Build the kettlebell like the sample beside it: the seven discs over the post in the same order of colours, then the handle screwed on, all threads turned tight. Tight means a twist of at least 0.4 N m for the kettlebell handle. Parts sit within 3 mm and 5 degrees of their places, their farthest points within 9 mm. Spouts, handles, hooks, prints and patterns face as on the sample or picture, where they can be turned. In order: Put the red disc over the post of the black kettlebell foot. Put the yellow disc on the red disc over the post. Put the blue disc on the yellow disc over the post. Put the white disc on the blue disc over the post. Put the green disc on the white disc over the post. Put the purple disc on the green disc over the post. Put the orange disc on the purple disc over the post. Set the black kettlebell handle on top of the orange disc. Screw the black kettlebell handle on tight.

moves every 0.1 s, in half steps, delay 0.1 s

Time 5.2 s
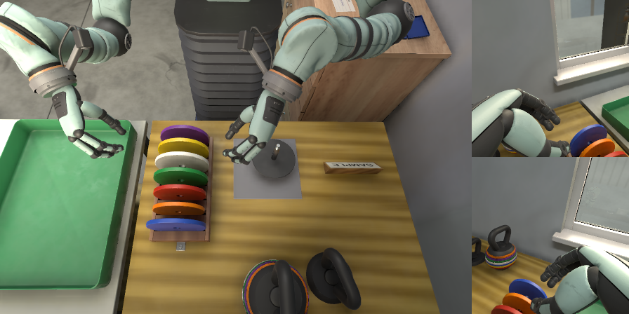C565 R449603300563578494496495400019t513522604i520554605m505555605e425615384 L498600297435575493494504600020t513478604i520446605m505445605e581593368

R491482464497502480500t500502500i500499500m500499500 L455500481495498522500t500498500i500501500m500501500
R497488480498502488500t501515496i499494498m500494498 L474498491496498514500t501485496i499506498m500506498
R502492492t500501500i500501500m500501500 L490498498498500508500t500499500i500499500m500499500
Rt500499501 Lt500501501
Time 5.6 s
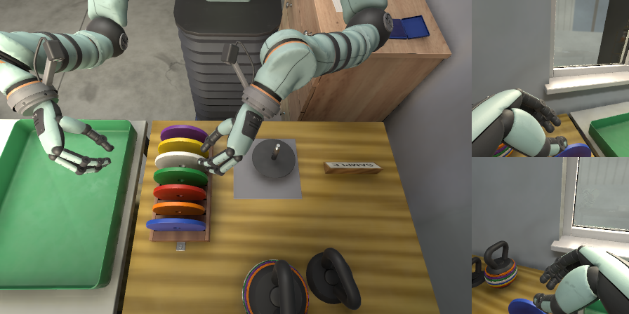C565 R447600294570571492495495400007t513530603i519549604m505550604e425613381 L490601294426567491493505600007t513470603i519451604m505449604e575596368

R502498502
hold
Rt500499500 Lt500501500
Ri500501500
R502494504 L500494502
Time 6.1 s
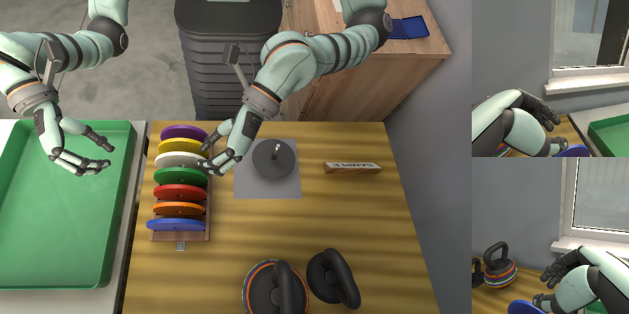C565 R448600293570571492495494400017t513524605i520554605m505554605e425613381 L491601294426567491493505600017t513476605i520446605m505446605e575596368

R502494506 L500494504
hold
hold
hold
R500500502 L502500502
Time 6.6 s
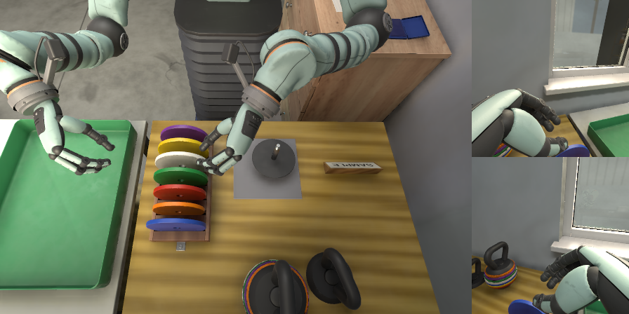C565 R448600294570571492495494400017t513524604i520555605m505554605e425613381 L491600294426567491493506600018t513476604i520446605m505446605e575596368

R500508502e484508501 L502510502e494518500
R502522502e466522501 L500522502e492536498
R500536502e458534501 L500536502e492550496
R498544500e460538503 L500544500e494556498
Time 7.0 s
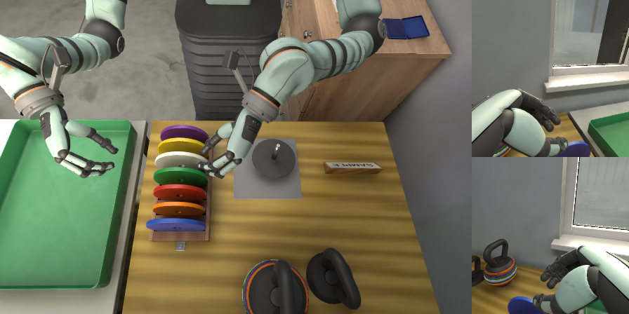C565 R448606294570571492495494400017t513524604i520555605m505554605e419618382 L491606294426567491493505600018t513476604i520446605m505446605e574603368

R500548500e464538503 L500548500e492558498
R500540502500500498500e470538501 L500542502502500500500e494554496
R500534504e474536497 L502536504e498550494
R502536504e474536497 L502534504e498550494
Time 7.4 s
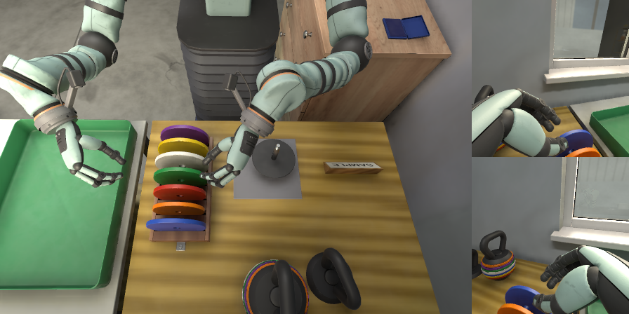C565 R448616294570571492494495400017t513524604i520555605m505554605e412626383 L490617294426567492493504600018t513476604i520446605m505446605e573615368

R502538502e476536497 L502536502e498552494
R500538502e476536495 L500538502e498552494
R500536502e476534495 L500538502e498552494
R500536502e476532495 L502536502e498552494
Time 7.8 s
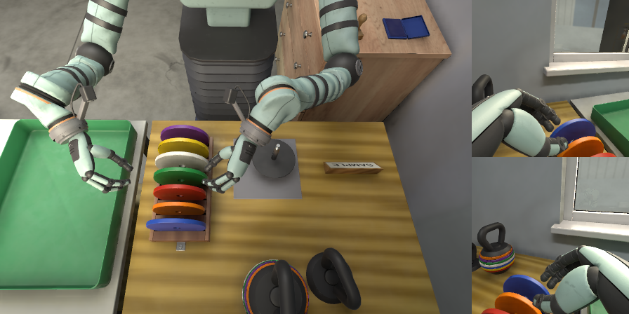C565 R448626293571570492494495400017t513524604i520555605m505554605e406635382 L491626294426567492493504600018t513476604i520446605m505446605e573627367

R502534502e476532495 L502534502e498550492
R502532502500500500500e476532493 L500534504e498550490
R502534504e472530493 L500534504e498554492
R500534504e470528495 L502536502e496554492
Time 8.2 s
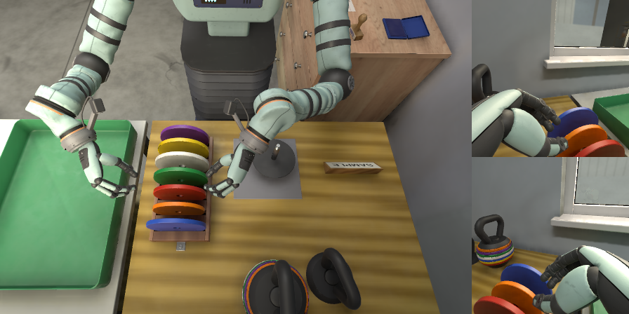C565 R448635293570571492494495400017t513524604i520555605m505554605e400642382 L491635294426567492493504600018t513476604i520446605m505446605e573639365

R500532502e468524493 L500532502e496552490
R502526502e466518491 L500526504e496552488
R502516504e464512489 L500516504498500500500e495548484
R500502504e468494493 L502502504e496528490
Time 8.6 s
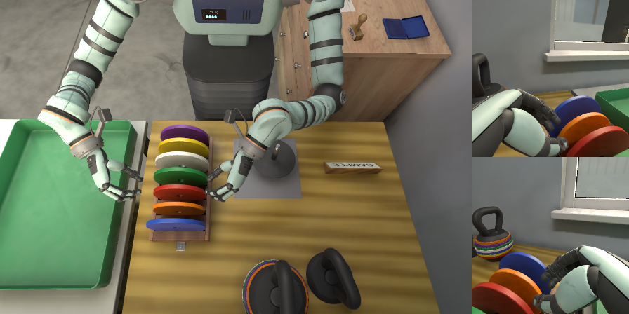C565 R448641294570571492494495400017t513524604i520555605m505554605e391646381 L490642294426567492493505600018t513476604i520446605m505446605e572650363

R502494504498498500500e482486499
hold
R502500506500500500500
hold
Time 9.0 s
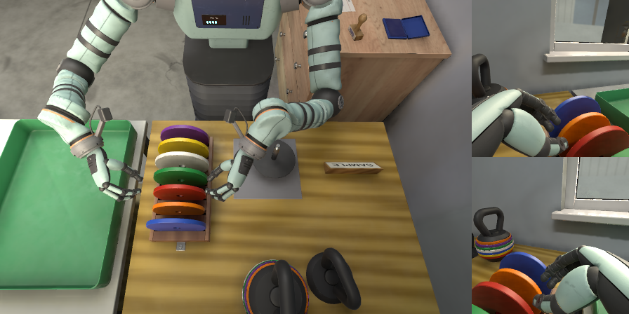C565 R448640294570571492495494400017t513524604i520555605m505554605e389644381 L491641294426567491493505600018t513476604i520446605m505446605e571651362

hold
L500498500e520484489
Le551450474
Le565426466
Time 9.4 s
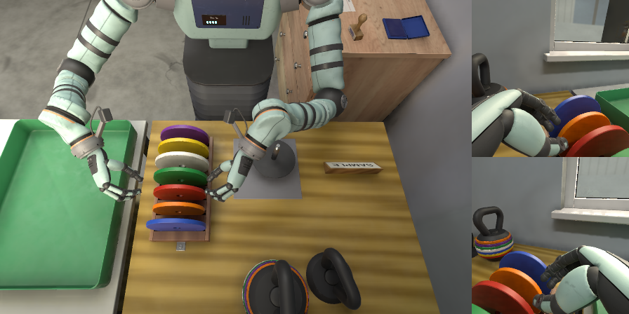C565 R448641294570571492495494400017t513524604i520555605m505554605e389645381 L490641294426567491493505600018t513476604i520446605m505446605e577646359

Le561414466
Le551410470
L502498502e539406475
L502498502500500500500e527406477
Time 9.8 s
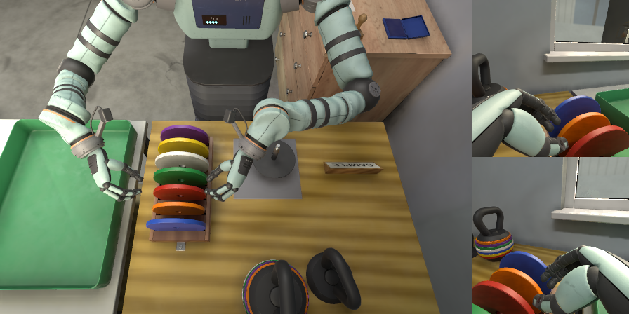C565 R448641294570571492495494400017t513524604i520555605m505554605e389645381 L490641294426567491493506600018t513476604i520446605m505446605e588627353

Le517406479
Le508428486
L502498502
hold
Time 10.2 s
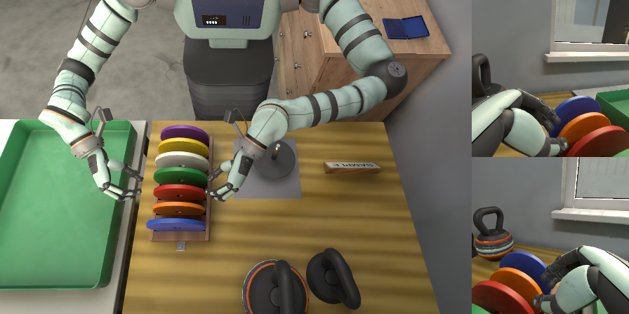C565 R448641294570571492495494400017t513524604i520555605m505554605e389645381 L490641294426567491492506600018t513476604i520446605m505446605e590612350

L502498504
hold
hold
Re484478499
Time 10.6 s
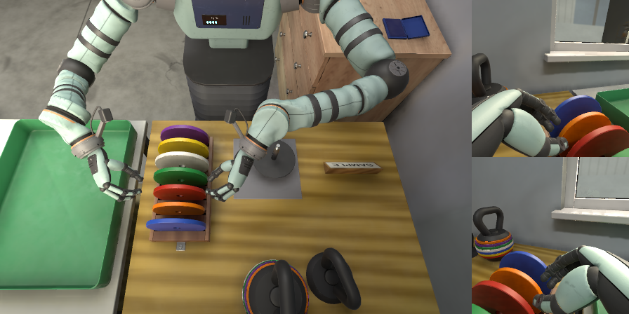C565 R448641294570571492495494400017t513524604i520555605m505554605e389645381 L491641294426567491493505600018t513476604i520446605m505445605e590612350

Re466454501
Re462444501
Re466440499
Re478458499
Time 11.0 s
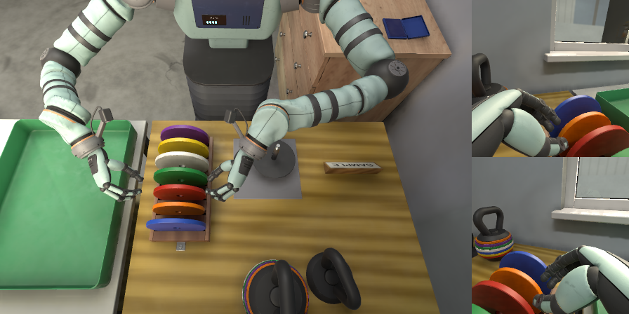C565 R448641294570571492495494400017t513524604i520555605m505554605e382636381 L491641294426567491493505600018t513476604i520446605m505446605e590612350

hold
hold
hold
R502508502 L500510502
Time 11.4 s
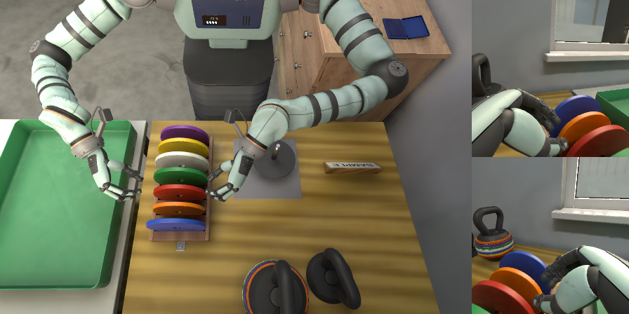C565 R448641294570571492495494400017t513524604i520555605m505554605e379631382 L491641294426567491493505600018t513476604i520446605m505445605e590612350

R504524504 L498526504
R504544506 L496546506
R506558506 L496558506e490540506
R506550506 L496550506e490534506
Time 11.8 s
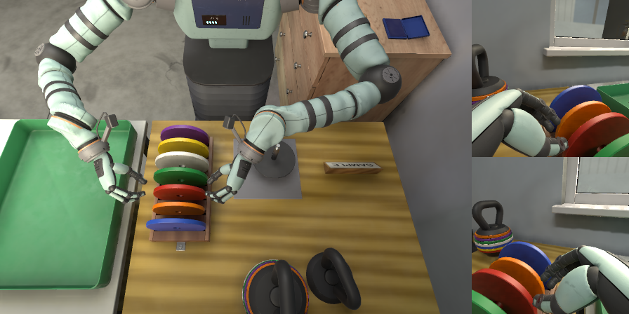C565 R448651294570571492495494400017t513524604i520555605m505554605e381636384 L490651295426567491493505600018t513476604i520446605m505445605e589619351

R504532506498500500500 L498532504e492524504
R502514504 L498514504e496514502
R502502502 L500502502e498504500
Le498500500
